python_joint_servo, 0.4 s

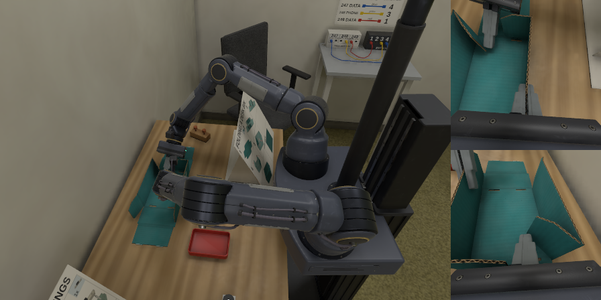R joints 24 67 -5 68 48 56 35, 588 -232 22, 25 75 -62, 97 -19 15, 0. L joints -1 73 25 79 -15 31 105, 510 -110 56, -5 -59 -81, -99 11 -2, 2. Torso joints 579. Base. Camera 349 607 904, 0 -74 -67, -100 1 0
right.servo_j([0.427, 1.174, -0.090, 1.194, 0.845, 0.970, 0.614])
right.gripper.move(0.000)
left.servo_j([-0.019, 1.272, 0.433, 1.382, -0.258, 0.537, 1.839])
left.gripper.move(0.002)
torso.move(0.579)
base.move(0.000, 0.000, 0.000)

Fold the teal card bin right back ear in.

right.servo_j([0.421, 1.198, -0.101, 1.102, 0.803, 1.048, 0.639])
left.servo_j([-0.019, 1.275, 0.433, 1.380, -0.259, 0.537, 1.837])
left.gripper.move(0.000)
